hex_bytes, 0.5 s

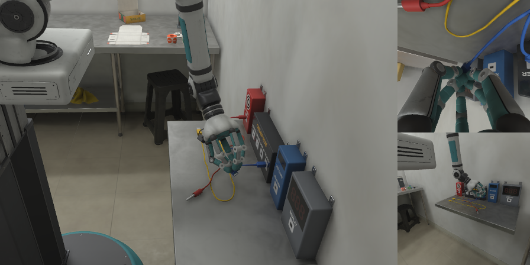R 126 609 751, 38 65 -66, 85 -53 -4, 8, tips 0 -18 145, 12 2 146, 1 7 143, -10 3 144, 3 -4 139. Camera 1511, 2 55 83, 100 -4 0

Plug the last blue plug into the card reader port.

8149509045B2A144C9FFF800800800800800800800800800800800800800800800
